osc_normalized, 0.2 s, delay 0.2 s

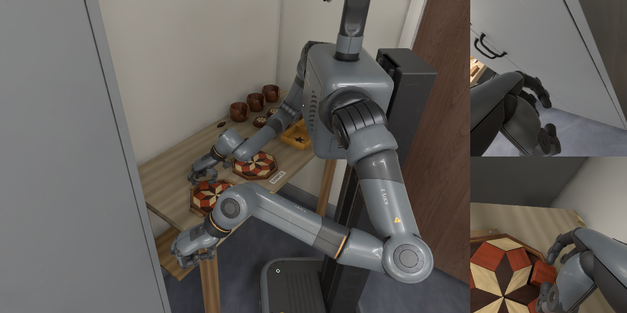R 472 -82 36, 0 -1 -100, 100 -8 0, 16, tips 17 24 108, 26 67 110, 6 45 63, -13 42 57. L 446 364 172, 0 1 -100, -98 -18 -1, 13, tips 17 -26 108, 26 -67 109, 6 -44 74, -13 -40 67. Base. Camera 331 872 868, 2 -80 -59, -100 -1 -1

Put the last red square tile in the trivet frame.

[-0.008, 0.006, -0.032, -0.008, -0.001, 0.000, 0.99, 0.000, 0.000, 0.000, 0.000, 0.000, 0.000, 0.000, 0.000, 0.000, 0.000, 0.000, 0.000, 0.000, 0.000, 0.000, 0.000, 0.000, 0.000, 0.73, 0.000, 0.000, 0.000, 0.000, 0.000, 0.000, 0.000, 0.000, 0.000, 0.000, 0.000, 0.000, 0.000, 0.000, 0.000]
